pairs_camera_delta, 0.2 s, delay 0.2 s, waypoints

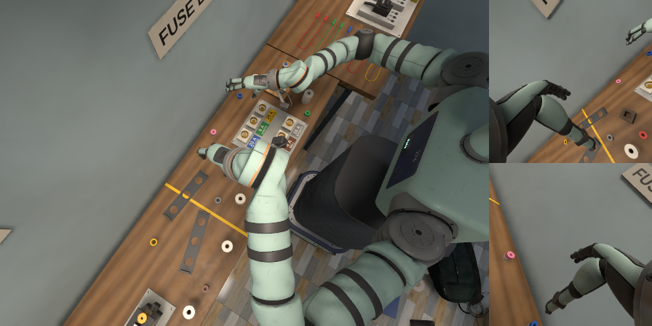R -10 -242 806, -46 8 88, -88 -14 -45, 81, tips 13 -10 103, 18 89 104, 3 90 105. L -50 2 560, -2 30 96, 86 49 -14, 81, tips 13 10 103, 18 -89 104, 3 -90 105. Base. Camera 860, 2 -30 -95

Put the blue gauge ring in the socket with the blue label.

R: position x=+50 y=-14 z=+35 rotation rx=-13.5 ry=+21.6 rz=+11.1 thumb thumb_x=+0 thumb_y=+0 thumb_z=+0 index index_x=+0 index_y=+0 index_z=+0 middle middle_x=+0 middle_y=+0 middle_z=+0 | L: position x=+0 y=+0 z=+0 rotation rx=-0.1 ry=+0.0 rz=+0.0 | base forward=+0 left=+0 turn_left=+0.0
